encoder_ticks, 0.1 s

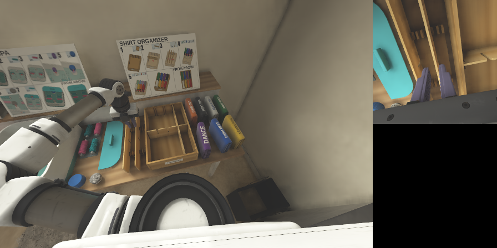R joints -84 98 93 106 83 85 148, 661 248 136, 0 0 -100, 17 -98 0, 16. Torso joints 638. Base. Camera 245 -5 643, 62 -4 -78, -7 -100 0
1097,3161,3103,3256,2997,3018,3730,16,638,0,0,2048

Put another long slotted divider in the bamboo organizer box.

1099,3147,3122,3257,3015,3004,3728,16,638,0,0,2048
